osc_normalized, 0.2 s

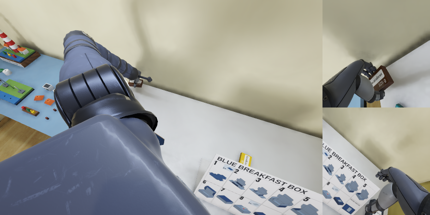R 456 -271 377, 6 0 -100, 77 64 4, 85, tips 15 -3 124, 21 97 126, 4 97 125, -12 98 122, -28 98 106. L 292 706 88, -19 17 -97, -67 -74 0, 53, tips 15 -13 124, 21 -81 125, 4 -81 125, -12 -81 122, -28 -76 109. Base. Head 57 58. Camera 87 58 815, 28 44 -85, 84 -54 0

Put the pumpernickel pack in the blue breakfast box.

[0.000, 0.000, 0.000, 0.000, 0.000, 0.000, -0.77, 0.000, 0.000, 0.000, 0.000, 0.000, 0.000, 0.000, 0.000, 0.000, 0.000, 0.000, 0.000, 0.000, 0.000, 0.000, -0.004, 0.000, 0.010, 0.000, 0.000, 0.000, 0.21, 0.000, 0.000, 0.000, 0.000, 0.000, 0.000, 0.000, 0.000, 0.000, 0.000, 0.000, 0.000, 0.000, 0.000, 0.000, 0.000, 0.000, 0.000, 0.000, 0.000]
